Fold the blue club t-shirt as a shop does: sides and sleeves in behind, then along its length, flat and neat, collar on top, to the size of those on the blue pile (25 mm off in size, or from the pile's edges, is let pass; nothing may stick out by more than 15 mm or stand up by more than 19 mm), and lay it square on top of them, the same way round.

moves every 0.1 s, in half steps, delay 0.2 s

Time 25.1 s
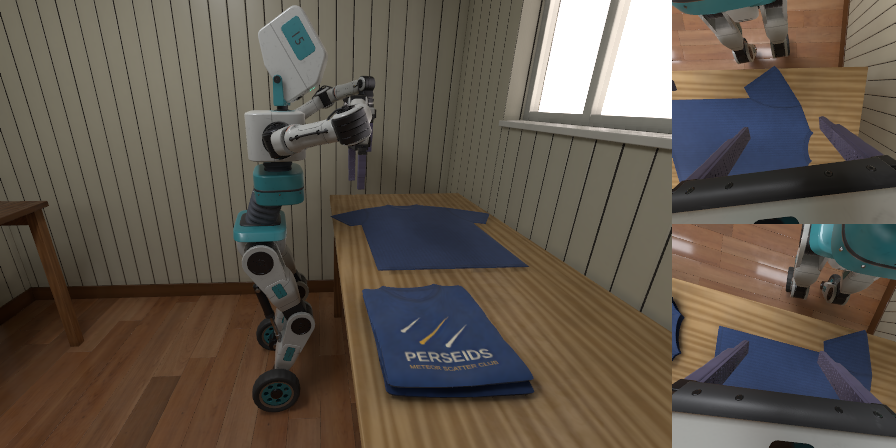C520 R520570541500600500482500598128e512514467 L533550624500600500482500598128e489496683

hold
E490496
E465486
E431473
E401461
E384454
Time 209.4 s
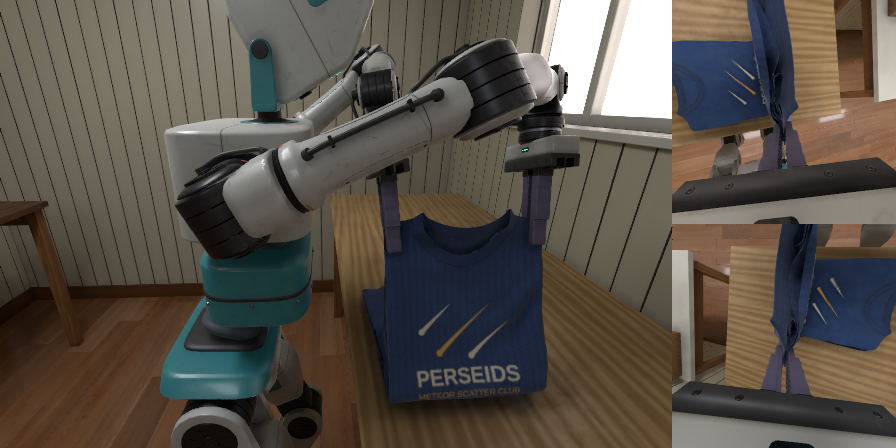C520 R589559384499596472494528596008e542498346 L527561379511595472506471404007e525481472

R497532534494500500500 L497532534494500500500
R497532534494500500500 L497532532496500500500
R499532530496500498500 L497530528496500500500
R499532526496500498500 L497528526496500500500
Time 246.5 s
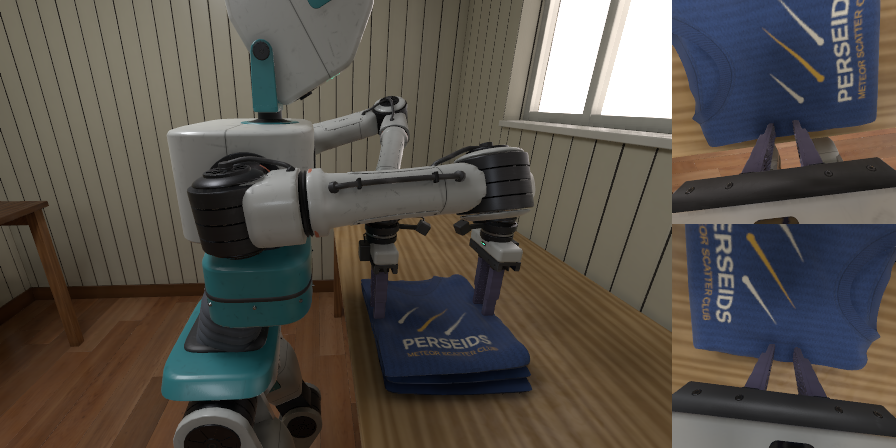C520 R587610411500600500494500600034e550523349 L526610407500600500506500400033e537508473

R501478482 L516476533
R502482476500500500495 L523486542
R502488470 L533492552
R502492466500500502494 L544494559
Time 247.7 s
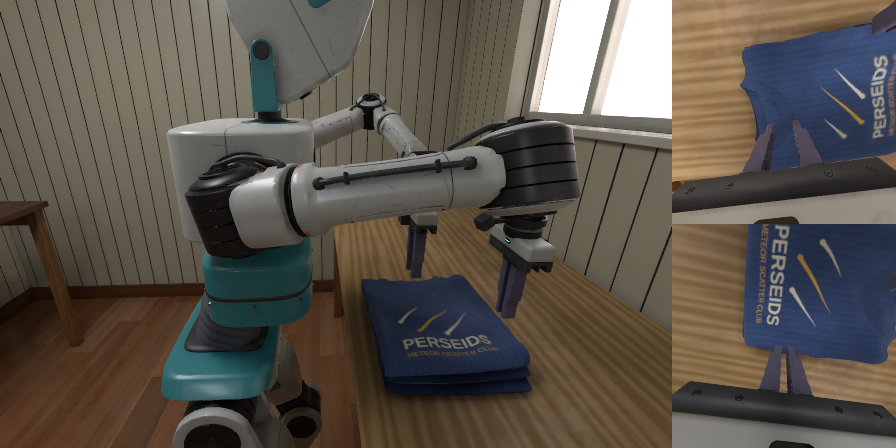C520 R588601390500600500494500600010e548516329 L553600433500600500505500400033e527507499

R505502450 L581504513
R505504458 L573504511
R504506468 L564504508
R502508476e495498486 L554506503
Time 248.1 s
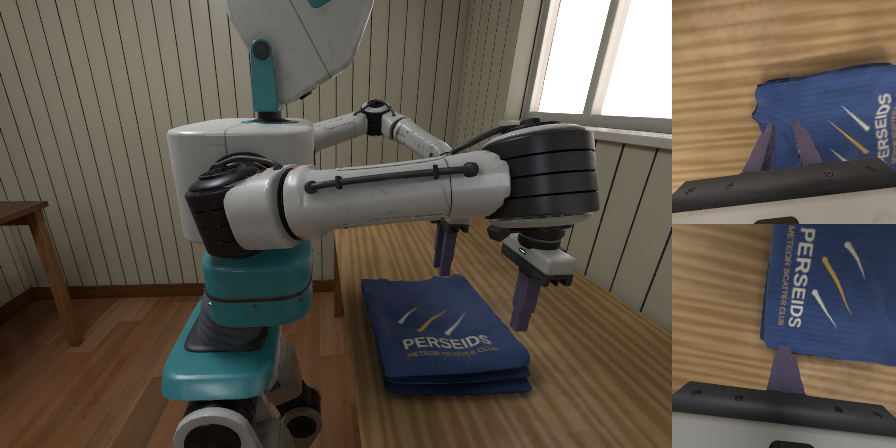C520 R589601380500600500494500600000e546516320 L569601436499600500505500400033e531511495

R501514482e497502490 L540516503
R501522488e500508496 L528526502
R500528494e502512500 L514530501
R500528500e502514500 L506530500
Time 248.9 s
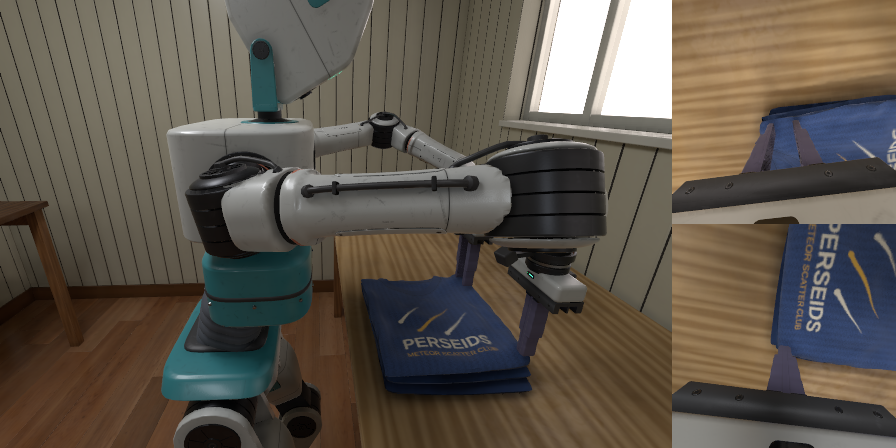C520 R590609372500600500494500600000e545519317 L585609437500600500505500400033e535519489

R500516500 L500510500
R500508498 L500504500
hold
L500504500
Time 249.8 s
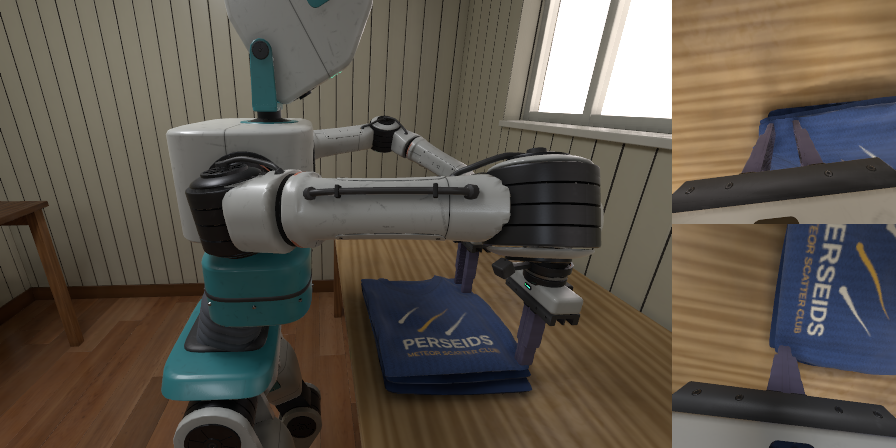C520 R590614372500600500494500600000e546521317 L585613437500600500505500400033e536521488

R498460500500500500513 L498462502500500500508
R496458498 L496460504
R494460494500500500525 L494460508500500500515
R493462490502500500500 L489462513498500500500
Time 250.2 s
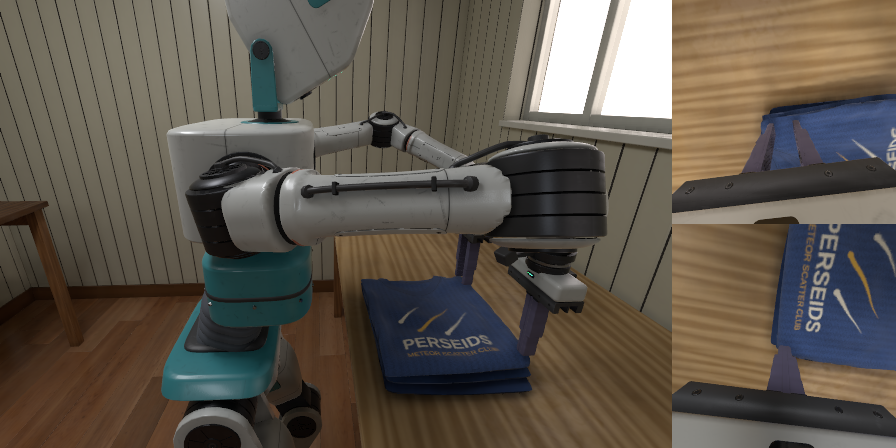C520 R590607372500600500494500600000e545519316 L585607438500600500505500400033e535518489

R489464487504500502518 L487464519496500500516e482474527
R485468485506500502500 L483468523494500500500
R479470481508500501513 L478468525492500499509
R475470476508500501500e473482454 L472468528492500499500
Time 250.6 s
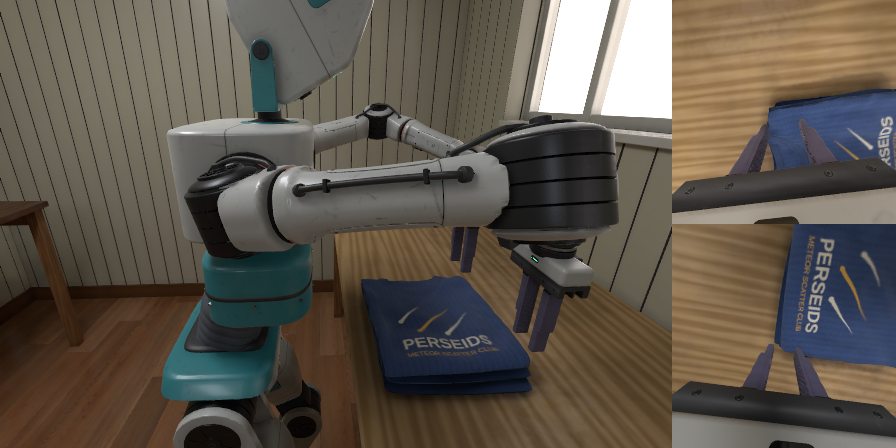C520 R588599370500600502494498600037e543515312 L582598441501600498505498400055e532513494

R472468474510500501512 L468470532490500501507
R466470472510500501500 L466472534490500501500
R464474470510500503510 L464476538490500501506
R460476467510500503500 L459476540490500501500
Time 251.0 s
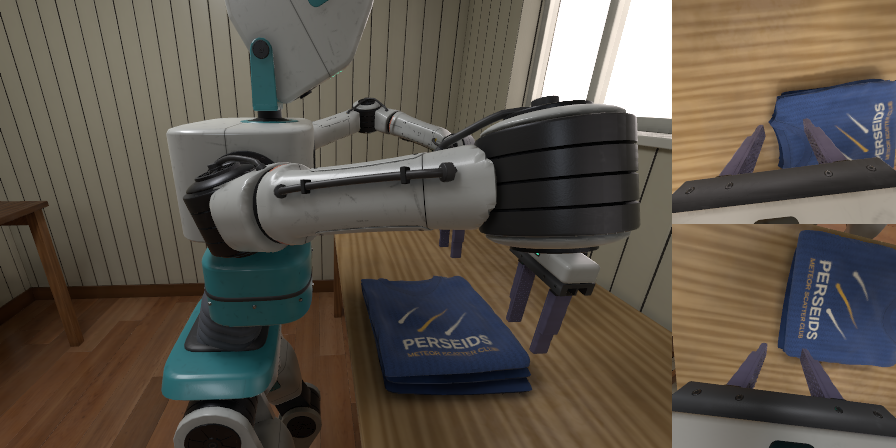C520 R583593365500600508494492600062e537512302 L577592447501600492505492400071e525510505

R456480465510500503507 L457480541490500501504
R454484463510500501500 L455484543492500499500
R454486463508500501504 L455488543492500499503
R454490465508500502500 L455492541492500501500
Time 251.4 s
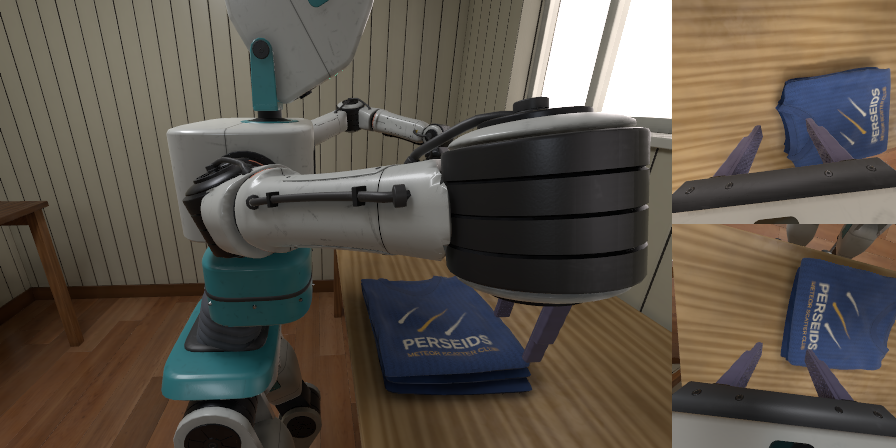C520 R573587357499599517494483598079e528512290 L567587456502599483505483402081e513510518

R456494467508500502500 L457494539492500501500
R460496469506500502500 L462496534494500502500
R468498474504500502500 L468498528496500502500
R481500485 L481500517
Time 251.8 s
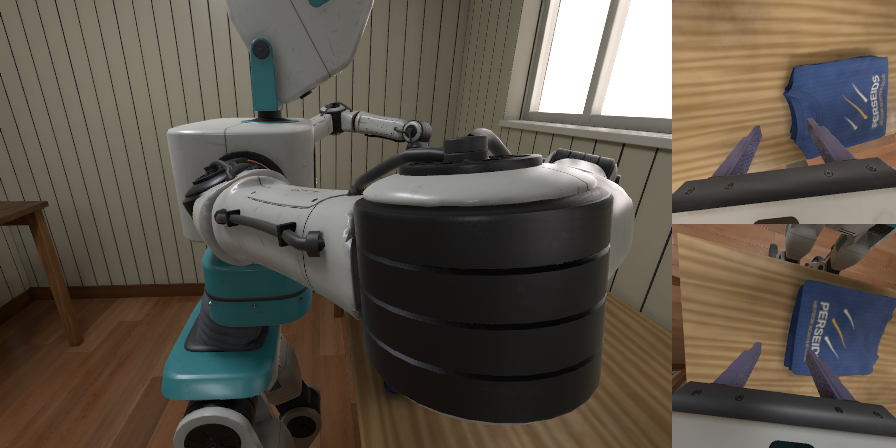C520 R563585349499597523494477597083e516515278 L557585465502597477505477403084e500513528

R494502496502500500503
L500502500500500500500
R500500500
hold
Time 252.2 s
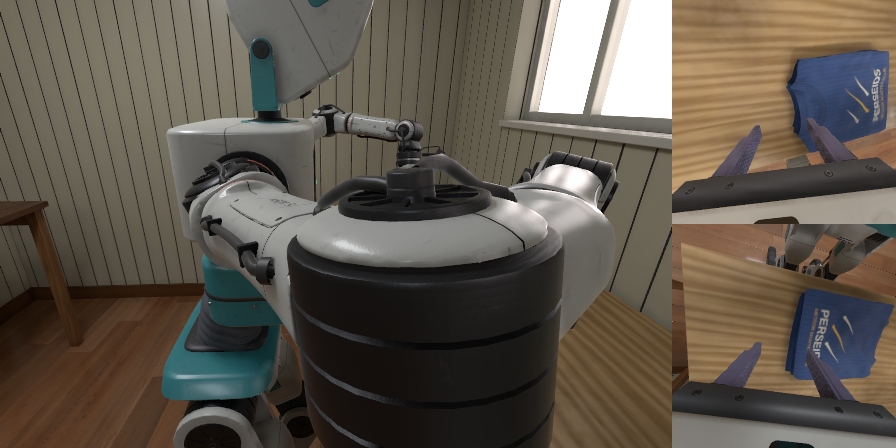C520 R560585347499597525495475597083e510518274 L554585468502597475505475403084e494515532

R500500500
hold
hold
hold
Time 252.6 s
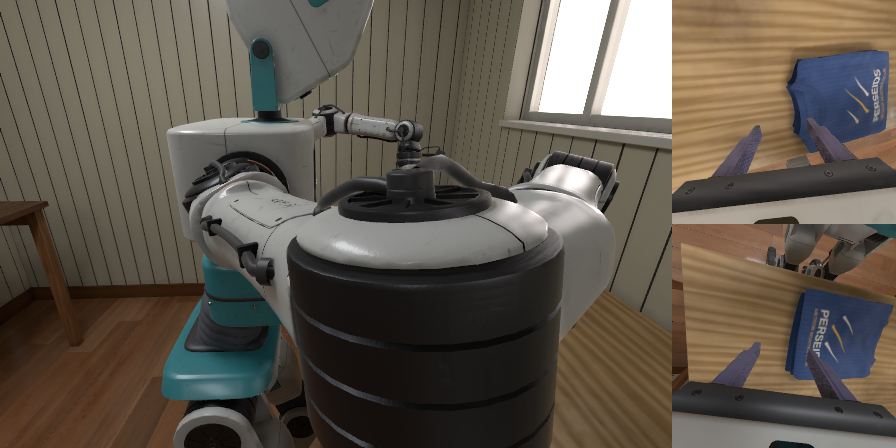C520 R560585347499597525495475597086e510518274 L554585468502597475505475403084e494515532

hold
hold
hold
hold
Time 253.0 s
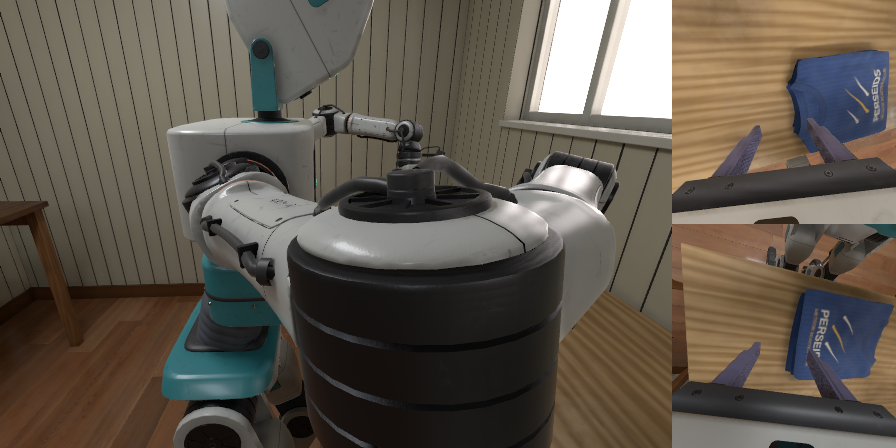C520 R560585347499597525495475597086e510518274 L554585468502597475505475403084e494515532

hold
hold
hold
hold
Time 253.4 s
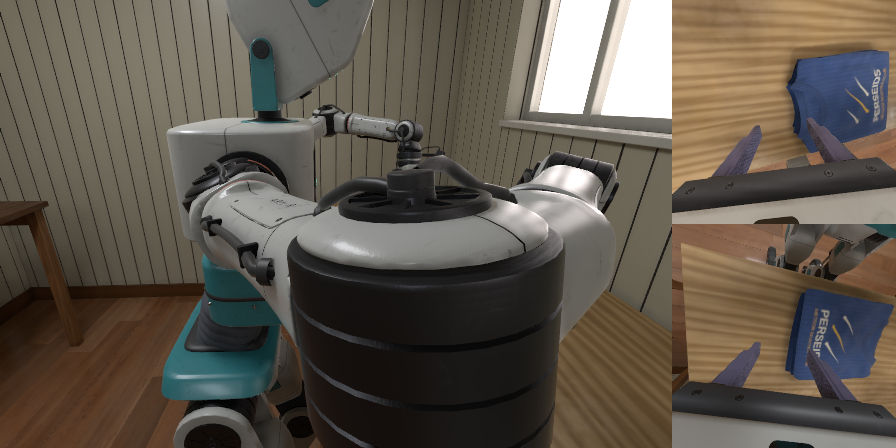C520 R560585347499597525495475597086e510518274 L554585468502597475505475403084e494515532

done
